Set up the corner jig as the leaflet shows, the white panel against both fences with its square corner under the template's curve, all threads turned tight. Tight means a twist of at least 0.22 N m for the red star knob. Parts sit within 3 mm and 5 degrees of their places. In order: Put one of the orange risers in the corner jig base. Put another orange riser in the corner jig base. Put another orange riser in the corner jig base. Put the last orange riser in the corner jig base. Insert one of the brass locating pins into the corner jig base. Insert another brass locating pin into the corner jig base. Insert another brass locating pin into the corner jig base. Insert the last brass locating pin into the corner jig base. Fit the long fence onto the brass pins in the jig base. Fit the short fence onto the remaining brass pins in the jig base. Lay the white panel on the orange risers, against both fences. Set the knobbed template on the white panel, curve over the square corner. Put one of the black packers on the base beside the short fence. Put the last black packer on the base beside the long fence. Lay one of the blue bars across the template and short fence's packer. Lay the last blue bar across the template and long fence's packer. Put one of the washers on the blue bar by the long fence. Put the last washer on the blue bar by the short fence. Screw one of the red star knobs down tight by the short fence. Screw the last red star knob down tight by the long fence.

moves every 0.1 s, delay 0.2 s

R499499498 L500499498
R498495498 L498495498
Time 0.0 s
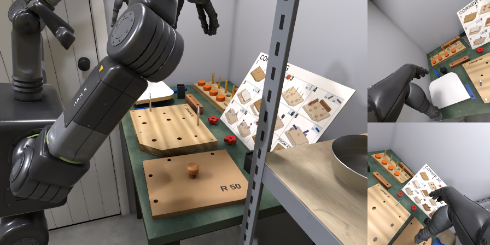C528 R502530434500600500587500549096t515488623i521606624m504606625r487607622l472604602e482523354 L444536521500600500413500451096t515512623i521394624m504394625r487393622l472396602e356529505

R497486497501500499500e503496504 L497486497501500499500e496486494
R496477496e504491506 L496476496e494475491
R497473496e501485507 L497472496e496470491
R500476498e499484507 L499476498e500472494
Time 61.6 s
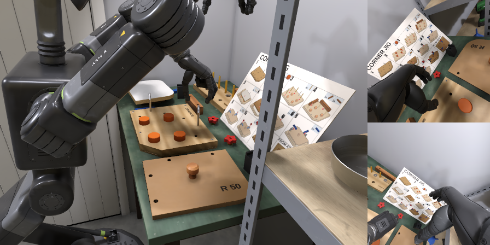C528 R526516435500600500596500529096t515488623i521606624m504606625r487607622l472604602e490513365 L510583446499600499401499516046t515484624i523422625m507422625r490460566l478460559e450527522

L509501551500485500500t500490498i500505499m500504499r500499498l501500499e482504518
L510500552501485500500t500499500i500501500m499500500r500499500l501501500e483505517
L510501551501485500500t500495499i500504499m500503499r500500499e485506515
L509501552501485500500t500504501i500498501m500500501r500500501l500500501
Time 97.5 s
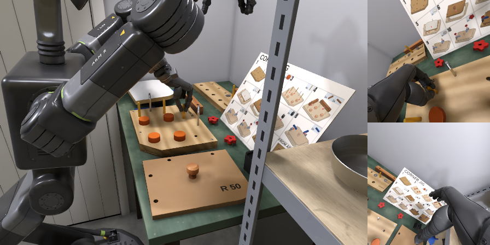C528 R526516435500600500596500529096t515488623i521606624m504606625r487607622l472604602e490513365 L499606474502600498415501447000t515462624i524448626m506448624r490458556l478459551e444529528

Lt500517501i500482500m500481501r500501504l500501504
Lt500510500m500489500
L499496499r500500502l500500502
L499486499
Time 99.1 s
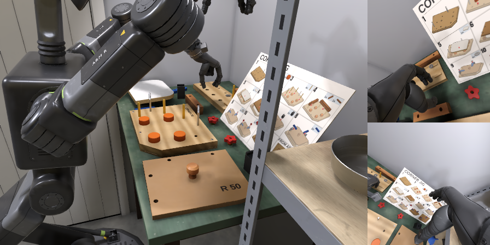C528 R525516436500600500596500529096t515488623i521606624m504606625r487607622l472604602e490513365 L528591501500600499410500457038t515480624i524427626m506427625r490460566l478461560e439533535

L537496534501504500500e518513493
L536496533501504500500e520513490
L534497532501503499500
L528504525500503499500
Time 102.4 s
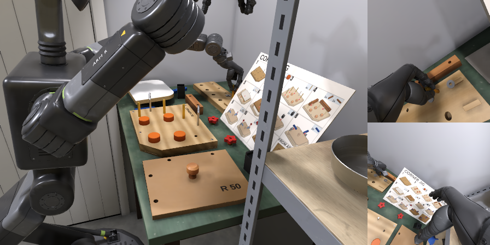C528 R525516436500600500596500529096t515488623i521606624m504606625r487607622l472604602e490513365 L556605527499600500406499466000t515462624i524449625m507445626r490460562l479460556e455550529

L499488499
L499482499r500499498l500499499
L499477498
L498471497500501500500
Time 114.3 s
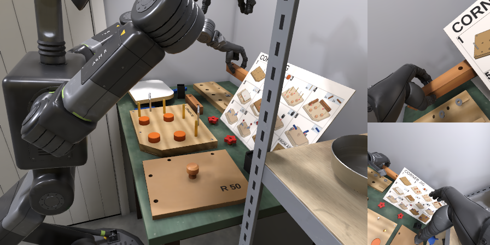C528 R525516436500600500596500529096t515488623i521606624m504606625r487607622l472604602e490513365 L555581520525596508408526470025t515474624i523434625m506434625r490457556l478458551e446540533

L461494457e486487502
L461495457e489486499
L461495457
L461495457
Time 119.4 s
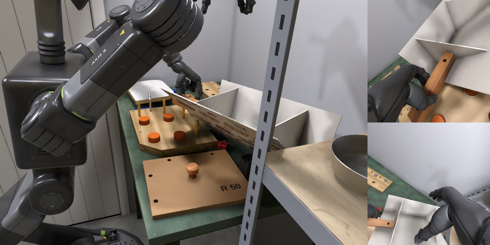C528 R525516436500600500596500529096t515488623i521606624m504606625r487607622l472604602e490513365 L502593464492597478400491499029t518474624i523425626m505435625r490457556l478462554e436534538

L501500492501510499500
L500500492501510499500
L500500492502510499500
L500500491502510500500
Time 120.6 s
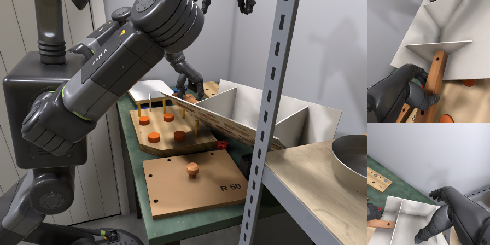C528 R525516436500600500596500529096t515488623i521606624m504606625r487607622l472604602e490513364 L503594463489599490403492523031t523476625i520423626m505437625r490457556l478462554e439536537

Lm501505498
hold
Li502506500
L499500492
Le500500500
L500500492499506500500m501505498
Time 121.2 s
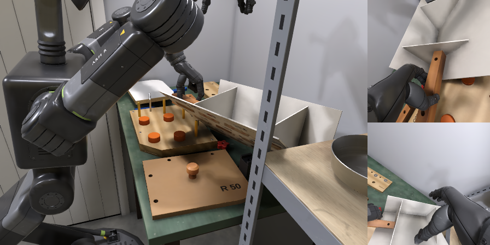C528 R525516436500600500596500529096t515488623i521606624m504606625r487607622l472604602e490513364 L503593463489599491404492526032t523476624i519422626m505437625r490457556l478462554e439536537

L500500493500507499500
L500500494501508499500
L500500494501508499500
L501500493501508499500
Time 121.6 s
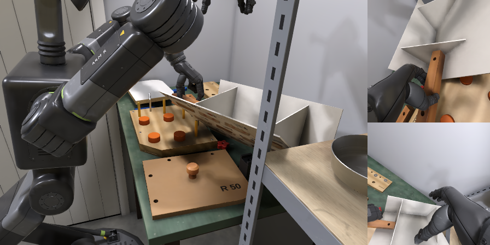C528 R525516436500600500596500529096t515488623i521606624m504606625r487607622l472604602e490513365 L503593462489599492405492529031t523475624i519420626m505436625r490457556l478462554e439535537

L501500493501509499500
L500500493501509499500
L500500492501509499500
L500500492501509499500
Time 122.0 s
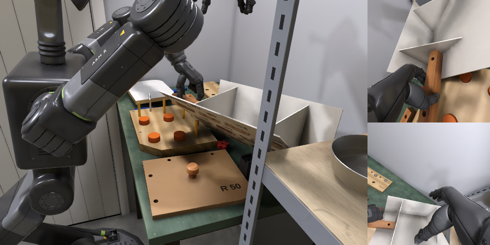C528 R525516436500600500596500529096t515488623i521606624m504606625r487607622l472604602e490513365 L503593462489599495407491536031t525475624i518420626m505436625r490457556l478462554e440536536

L500500492501509499500
L500500492501509499500t489480494
L500499491501509499500
L500499492501510499500i503505500m501504498
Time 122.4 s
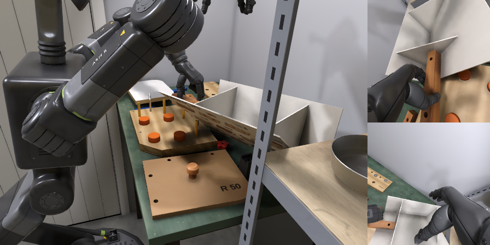C528 R525516436500600500596500529096t515488623i521606624m504606625r487607622l472604602e490513365 L503593462489599498410491542032t527475624i517419626m505437625r490457556l478462554e440536536

L500500495502509499500
L500501496501508499500
L500501496501508499500
hold
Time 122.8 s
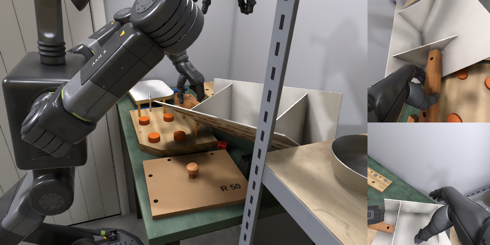C528 R525516435500600500596500529096t515488623i521606624m504606625r487607622l472604602e490513365 L503593460490599502413490549032t525474624i518419626m505436625r490457556l478462554e441537536

hold
L499503496
L499505496
L499498498500500500500
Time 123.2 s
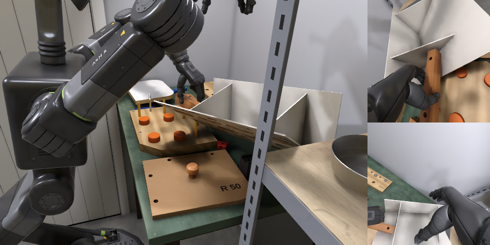C528 R525516436500600500596500529096t515488623i521606624m504606625r487607622l472604602e490513365 L503593460491600503416491553032t526474624i517418626m505436624r490457556l478462554e442537536

L500498497500502500500
hold
L499501499t494481494m501508497
Lt493480494i501505500
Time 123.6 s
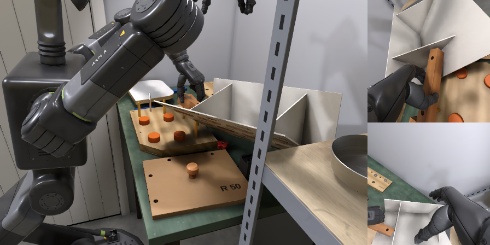C528 R525516435500600500596500529096t515488623i521606624m504606625r487607622l472604602e490513365 L503592460491600503415491552032t522473623i519418626m505434625r490457556l478462554e442537536

Lm501509497
L499501498t493480493
L500501498501503500500
L501501499t492479493i502505500
L501500499500502500500
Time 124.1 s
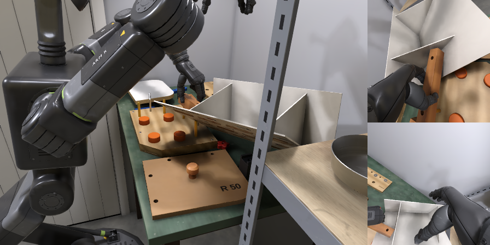C528 R525516436500600500596500529096t515488623i521606624m504606625r487607622l472604602e490513365 L503592460491600503416491553032t522473623i519418626m505433625r490457556l478462554e442537536

L500498499
hold
Lm500512496
Lt500484495m500515495
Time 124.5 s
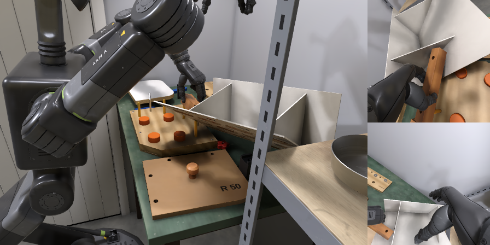C528 R526516436500600500596500529096t515488623i521606624m504606625r487607622l472604602e490513365 L504592460490599503417490554031t518471623i520419626m506431626r490457556l478462554e442537535

Li501503500m500516494
Lt501485495
hold
Lt501484494
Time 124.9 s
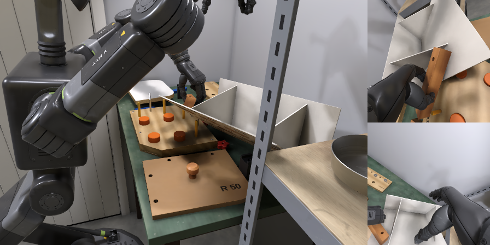C528 R525516435500600500596500529096t515488623i521606624m504606625r487607622l472604602e490513365 L504592460491600503417490555028t515468622i521422626m506429627r490457556l478462554e442538536

hold
L499499500
hold
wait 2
L499493499
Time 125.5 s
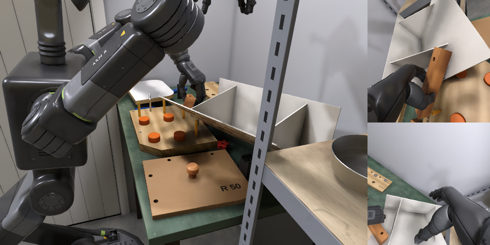C528 R525516435500600500596500529096t515488623i521606624m504606625r487607622l472604602e490513365 L504592460491600503417490555027t515468622i522422626m507429627r490457556l478462554e442538536

L499487499
L499482499
L499479499
L499478500
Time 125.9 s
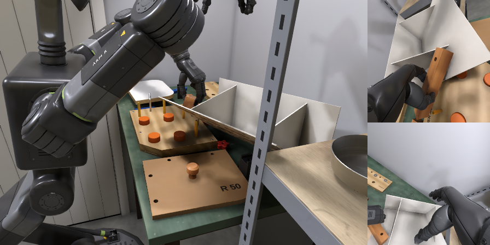C528 R526516436500600500596500529096t515488623i521606624m504606625r487607622l472604602e490513365 L504590460491600503417490555027t515468622i522422626m507429627r490457556l478462554e442537536

L499477499
L499477499e497489496
L499477499
L499480500
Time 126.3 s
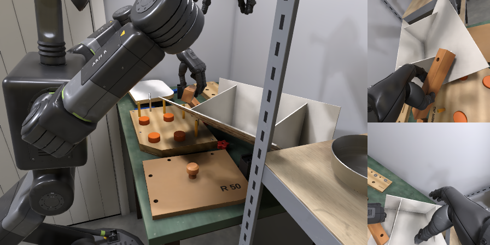C528 R525516435500600500596500529096t515488623i521606624m504606625r487607622l472604602e490513365 L504582460491600503417490555027t515468622i522422626m507429627r490457556l478462554e441534535

L499483499
L499490499
L499496499
hold
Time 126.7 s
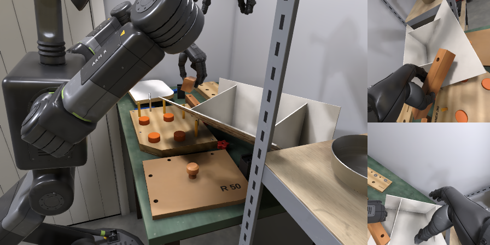C528 R525516435500600500596500529096t515488623i521606624m504606625r487607622l472604602e490513365 L504573460491600503417490555027t515468622i522422626m507429627r490457556l478462554e440531534

hold
Lt500497500i502506498m499508497r500503509l500499505
Lt501488497i501511498m499513495r500503507l500498503
Lt503478493i500514497m499516494r500501502l501498500
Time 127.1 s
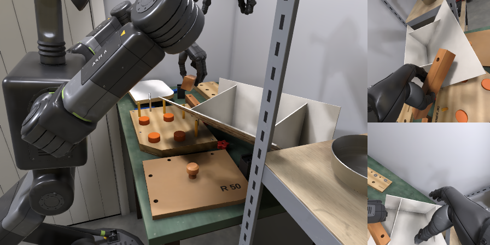C528 R526516435500600500596500529096t515488623i521606624m504606625r487607622l472604602e490513365 L504573460491600503417490555027t515468622i522422626m507429627r490457556l478462554e440531533

Lt503475491i499510498m500513495
Lt503474490m500514495l501499498
Lr500499497l500499498
Ll500500498
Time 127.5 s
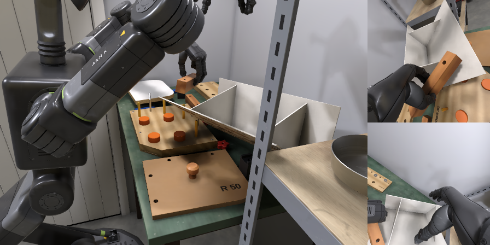C528 R525516435500600500596500529096t515488623i521606624m504606625r487607622l472604602e490513365 L504573460491600503417490555026t515470623i523427625m506432625r490459561l479460555e440531533

Lr500499497l500500498
hold
Ll500499498
L500498500r499499499
